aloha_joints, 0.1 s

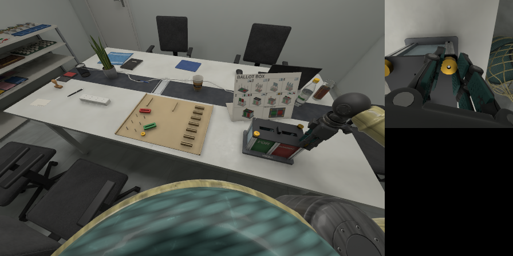R joints 105 120 78 132 -95 -96 -28, 327 -625 171, 0 0 -100, -65 76 0, 24. Torso joints 624. Base. Head -15 51. Camera 123 -21 717, 61 -16 -78, -26 -97 0
[1.836, 2.091, 1.365, 2.297, -1.653, -1.675, -0.490, 0.21, 0.624, 0.000, 0.000, 0.000, -0.260, 0.890]

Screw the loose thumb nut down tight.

[1.841, 2.091, 1.364, 2.298, -1.652, -1.680, -0.052, 0.00, 0.624, 0.000, 0.000, 0.000, -0.259, 0.890]
